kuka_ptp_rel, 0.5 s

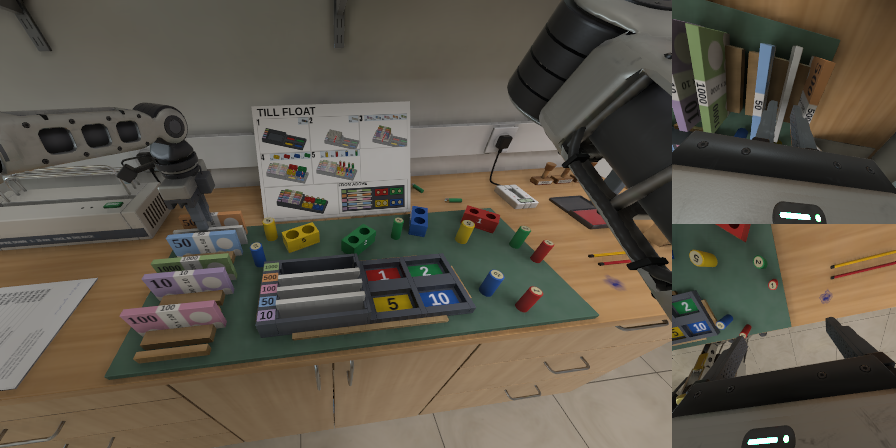R joints 110 0 90 83 70 93 97, 381 -527 221, 0 0 -100, 0 -100 0, 110. L joints 101 28 -113 61 108 -79 -62, 575 225 93, 0 0 -100, 100 -1 0, 20. Torso joints 434. Base. Camera 124 -11 436, 76 -10 -65, -13 -99 0

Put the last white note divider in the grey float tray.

L: PTP_REL {A1 -3.13, A2 -0.32, A3 0.09, A4 -0.75, A5 -1.42, A6 2.48, A7 -0.07}
